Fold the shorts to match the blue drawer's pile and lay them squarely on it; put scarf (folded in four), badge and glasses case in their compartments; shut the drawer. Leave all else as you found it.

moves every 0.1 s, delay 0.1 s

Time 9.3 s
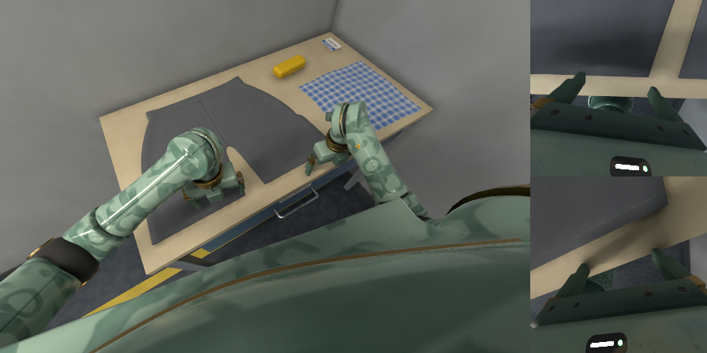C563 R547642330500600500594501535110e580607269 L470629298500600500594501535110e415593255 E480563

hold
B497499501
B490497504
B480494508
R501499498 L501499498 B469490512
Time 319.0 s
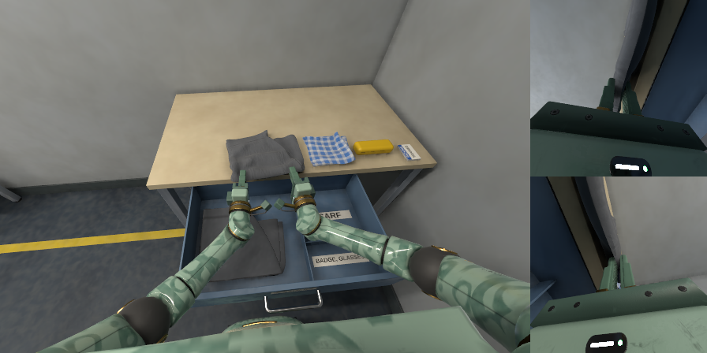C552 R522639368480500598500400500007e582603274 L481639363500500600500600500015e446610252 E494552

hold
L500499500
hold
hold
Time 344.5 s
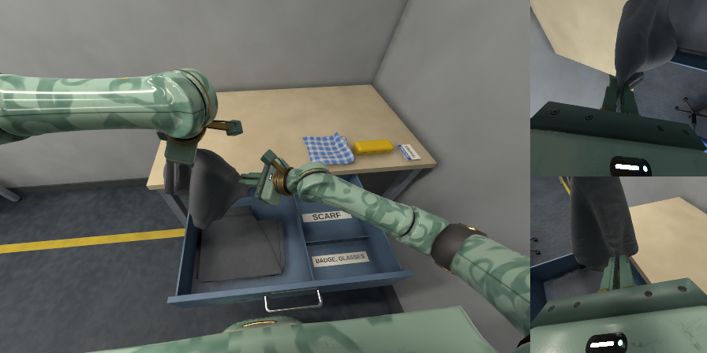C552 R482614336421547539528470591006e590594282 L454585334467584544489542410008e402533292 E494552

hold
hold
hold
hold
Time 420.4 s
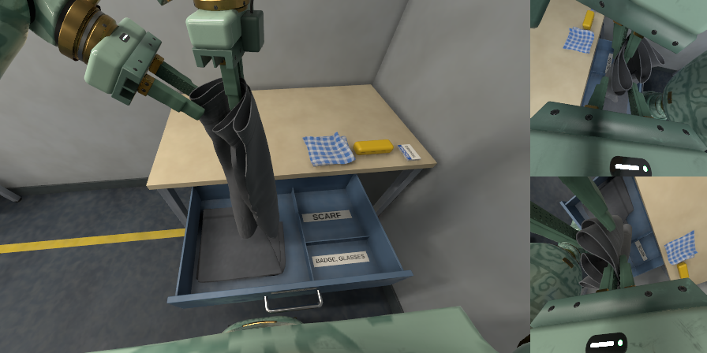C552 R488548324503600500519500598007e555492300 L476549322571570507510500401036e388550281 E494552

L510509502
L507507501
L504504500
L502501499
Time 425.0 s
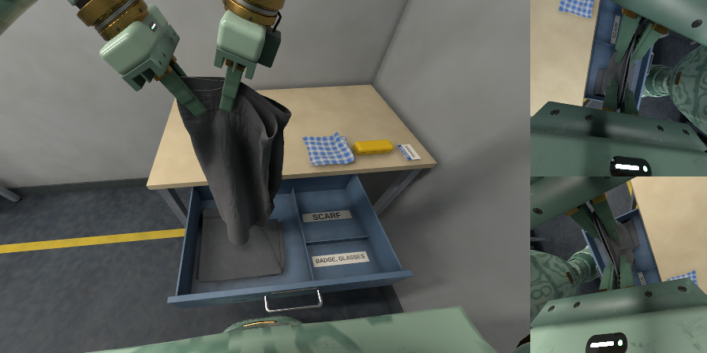C552 R483548324463593501503500600007e573504306 L473550322539592504510500401007e395531287 E494552

R497499499501497508500 L496497499499500508500
R496498499500497508500 L496496498499500508500
R496499499500497508500 L495496498499500508500
R496499499500496509500 L495497499500500508500
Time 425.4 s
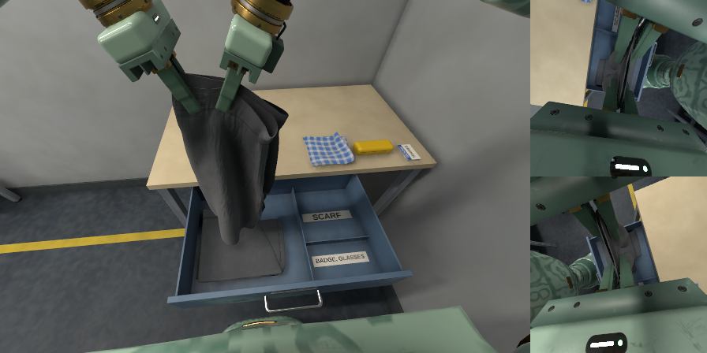C552 R481548324453588499498500600007e577509308 L471549322528596503510500401007e397525288 E494552

R497499499500497507500 L497498499500500507500
R498498499500498505500 L498498499499500505500
L498498499499500503500
L499499499
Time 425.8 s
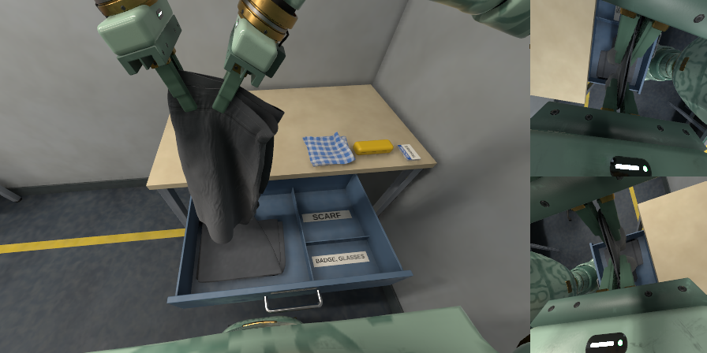C552 R480548324446584497495500600007e579512309 L469548322520598502510500401007e399521288 E494552

hold
hold
hold
hold
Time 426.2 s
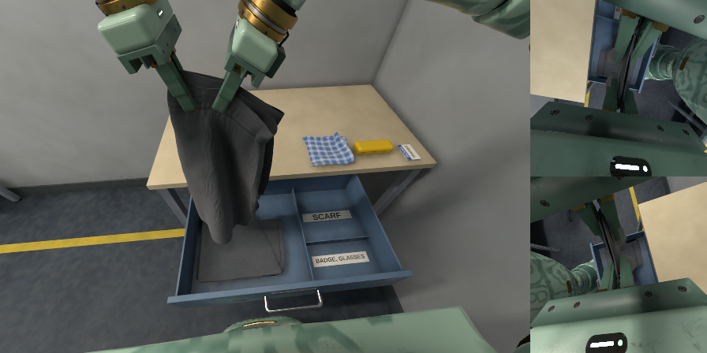C552 R480548324446584497495500600007e579512309 L469548322520598502511500401007e399521288 E494552

hold
hold
hold
hold
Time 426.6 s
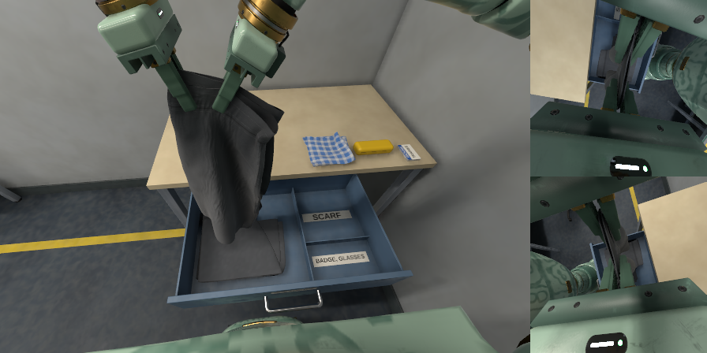C552 R480548324446584497495500600007e579512309 L469548322520598502511500401007e399521288 E494552

hold
hold
hold
hold
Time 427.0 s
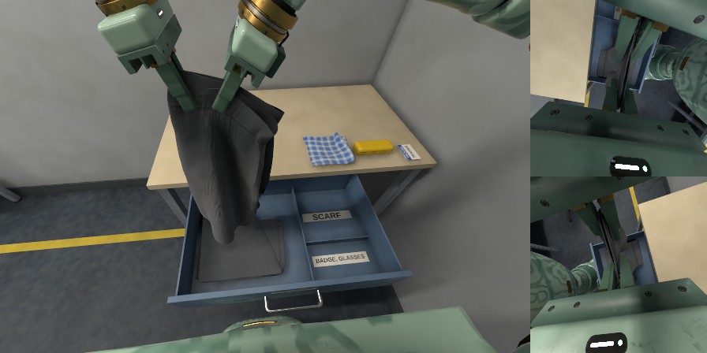C552 R480548324446584497495500600007e579512309 L469548322520598502511500401007e399521288 E494552

hold
hold
hold
hold
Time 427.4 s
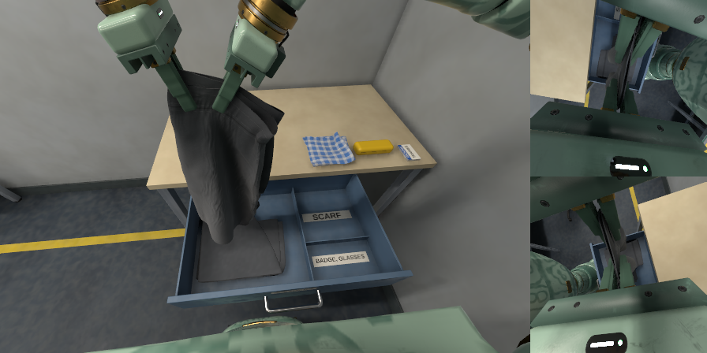C552 R480548324446584497495500600007e579512309 L469548322520598502511500401007e399521288 E494552

hold
hold
hold
hold
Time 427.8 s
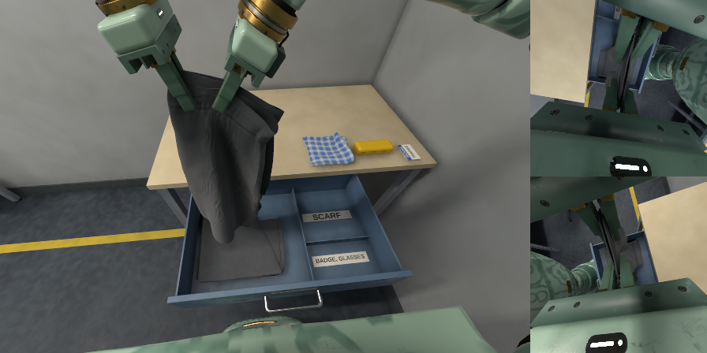C552 R480548324446584497495500600007e579512309 L469548322520598502511500401007e399521288 E494552

hold
hold
hold
hold
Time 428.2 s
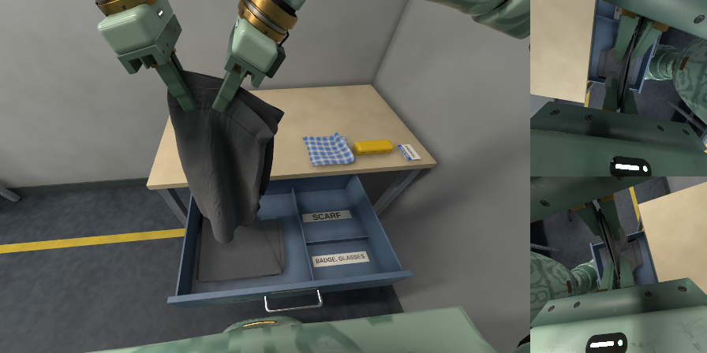C552 R480548324446584497495500600007e579512309 L469548322520598502511500401007e399521288 E494552

hold
hold
hold
hold
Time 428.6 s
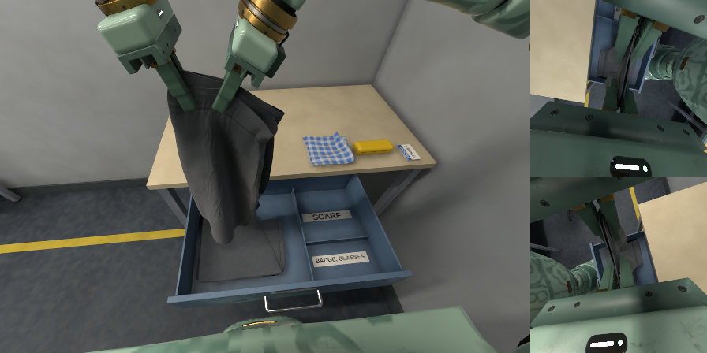C552 R480548324446584497495500600007e579512309 L469548322520598502511500401007e399521288 E494552

hold
hold
hold
hold
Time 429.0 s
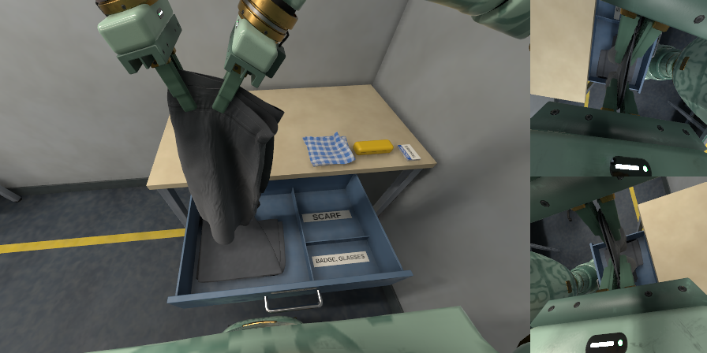C552 R480548324446584497495500600007e579512309 L469548322520598502511500401007e399521288 E494552

hold
hold
hold
hold
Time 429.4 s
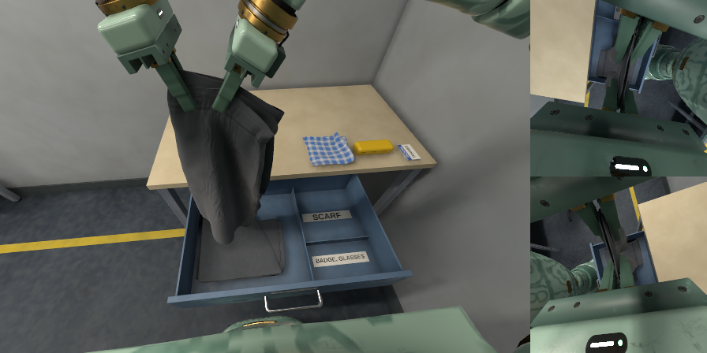C552 R480548324446584497495500600007e579512309 L469548322520598502511500401007e399521288 E494552

hold
hold
hold
R500500499500500501513
hold
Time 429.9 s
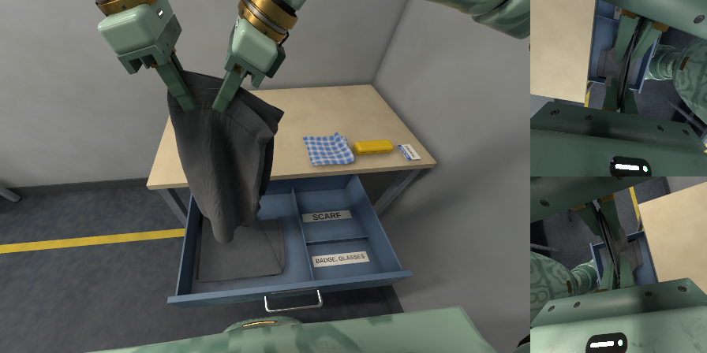C552 R480548324446584497495500600012e579513309 L469548322520598502511500401007e399521288 E494552

hold
hold
hold
R502501499
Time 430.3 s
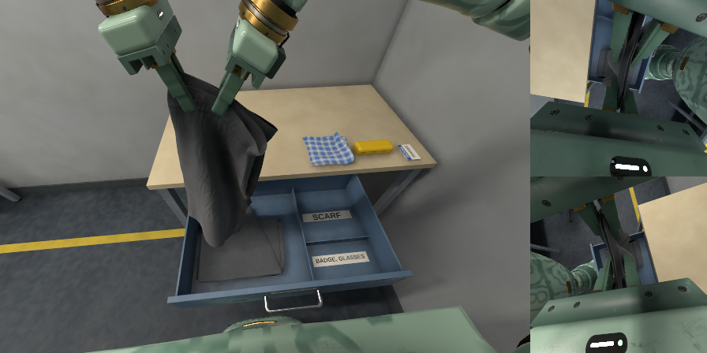C552 R480548323446584497495500600020e580513309 L469548322520598502511500401007e399521288 E494552

R504503499500499502500
R506505500500499503500e510506499
R508506500500499504500e513507498
R509507500500499504500
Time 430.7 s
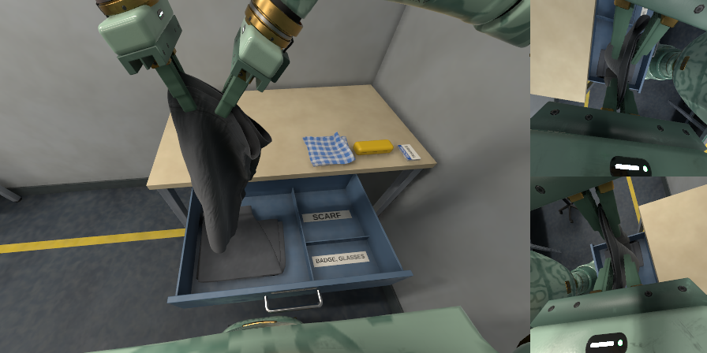C552 R482550324443582496494500600020e584515308 L469548322520598502511500401007e399521288 E494552

R510508500500499504500
R509507499500499505500
R509506499499500505500
R509506500499500505500
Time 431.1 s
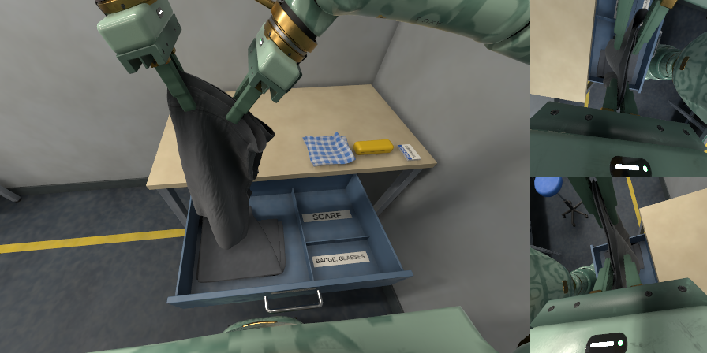C552 R485553324438578496493500600020e590521307 L469548322520598502511500401007e399520288 E494552

R510506499500500506500
R510506499500501506500
R510506499500501506500
R509506500500500506500
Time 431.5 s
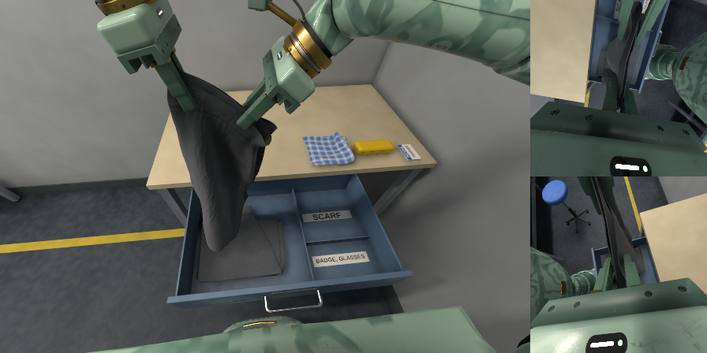C552 R490555324431572496494500600020e597527305 L469548322520598502511500401007e399520288 E494552

R509506500499500506500
R508505499499501505500
R507504499500501504500
hold
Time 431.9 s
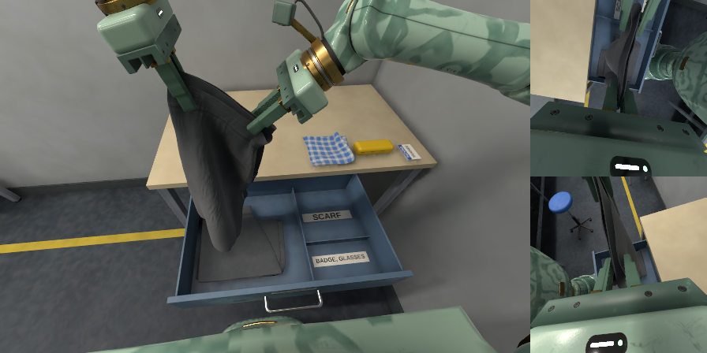C552 R493558324425567496494500600020e603532302 L469548322520598502511500401007e399520288 E494552

hold
hold
hold
hold
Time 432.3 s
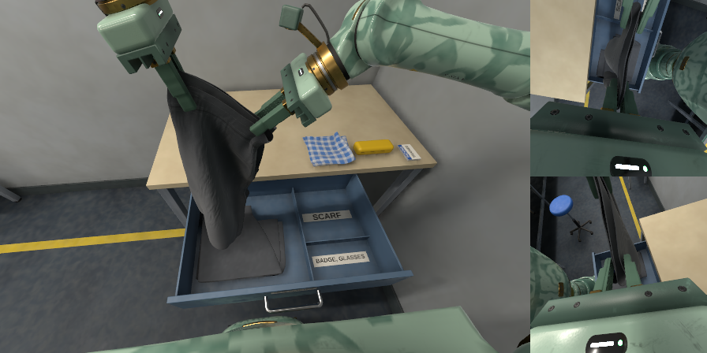C552 R494558324425566496495500600020e603532302 L469548322520598502511500401007e399520288 E494552

hold
hold
hold
hold
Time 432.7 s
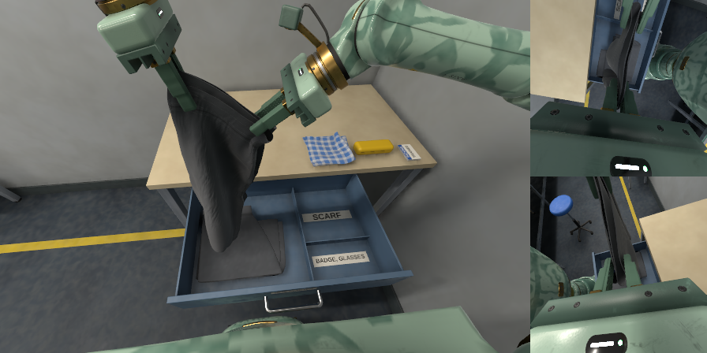C552 R494558324425566496495500600020e603532302 L469548322520598502511500401007e399520288 E494552

hold
hold
hold
hold
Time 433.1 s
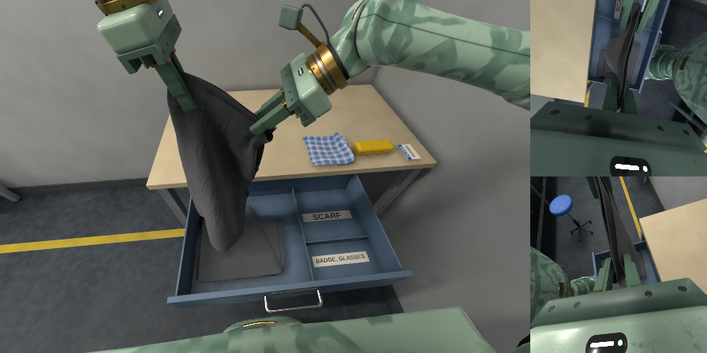C552 R494558324425566496494500600020e603532302 L469548322520598502511500401007e399520288 E494552

hold
hold
hold
hold
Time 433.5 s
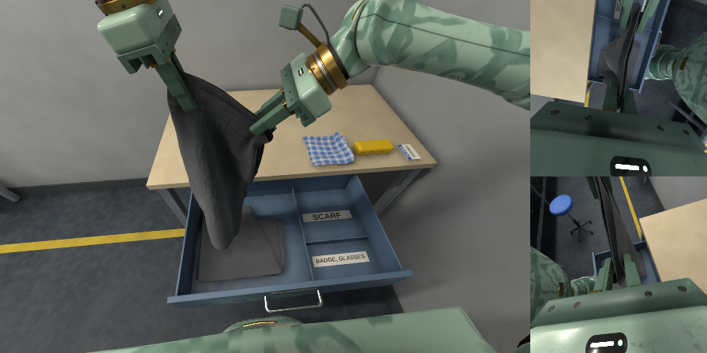C552 R494558324425566496494500600020e603532302 L469548322520598502511500401007e399520288 E494552

hold
hold
hold
hold
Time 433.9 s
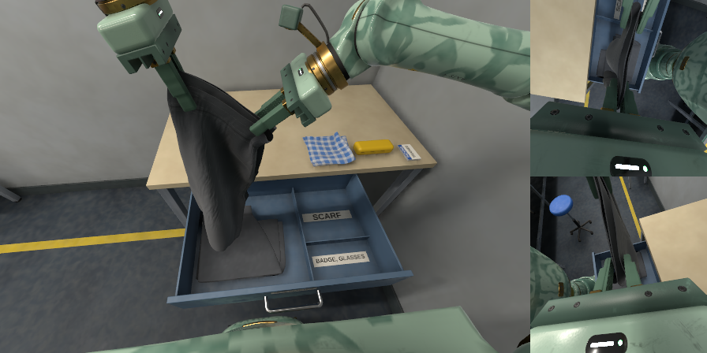C552 R494558324425566496494500600020e603532302 L469548322520598502511500401007e399520288 E494552

hold
hold
hold
hold
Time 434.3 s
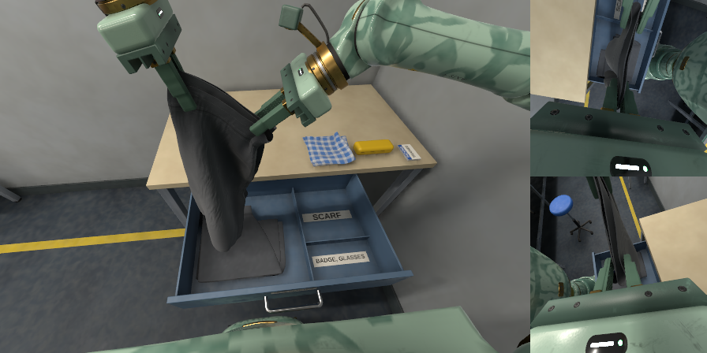C552 R494558324425566496494500600020e603532302 L469548322520598502511500401007e399520288 E494552

hold
hold
hold
hold
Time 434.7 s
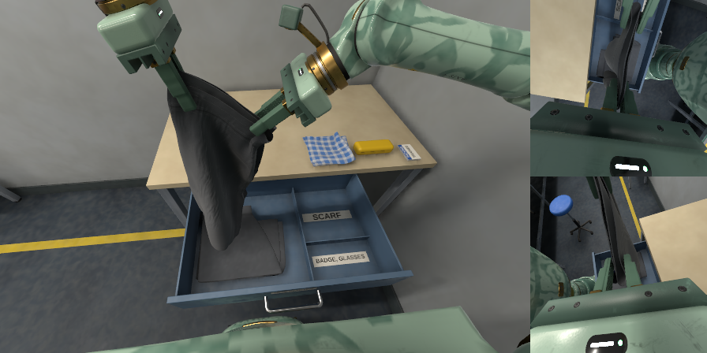C552 R494558324425566496495500600020e603532302 L469548322520598502511500401007e399520288 E494552

hold
hold
hold
hold
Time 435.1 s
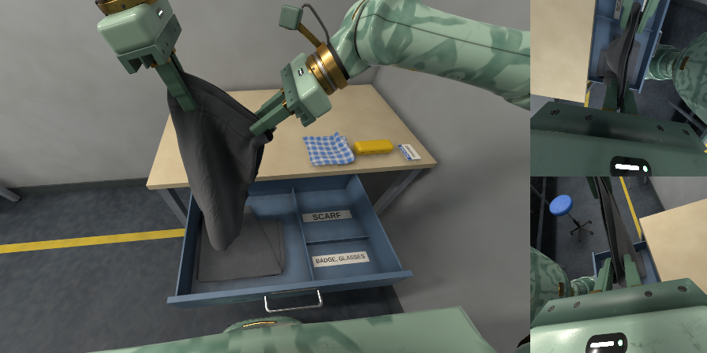C552 R494558324425566496495500600020e603532302 L469548322520598502511500401007e399520288 E494552

hold
hold
hold
hold
